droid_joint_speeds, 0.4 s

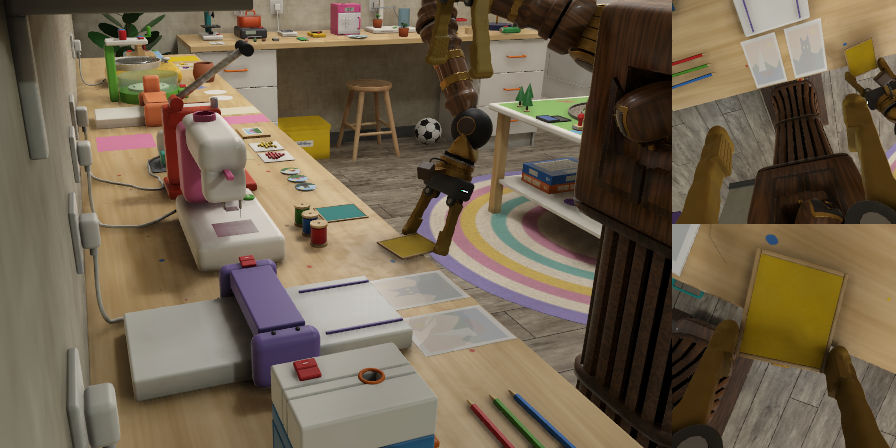R joints 121 37 15 137 23 42 -61, 367 -248 13, 40 7 -91, 17 -99 0, 80. L joints 150 -13 35 69 -8 -79 38, 457 -27 363, 0 0 -100, 0 -100 0, 100. Torso joints 341. Camera 906 747 497, -32 -87 -38, -94 34 1

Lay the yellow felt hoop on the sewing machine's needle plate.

[0.61, -0.29, -0.26, -0.20, 0.59, -0.63, -0.27, 0.26, -0.01, 0.00, 0.00, -0.01, 0.00, -0.01, 0.00, 0.00, -0.001]
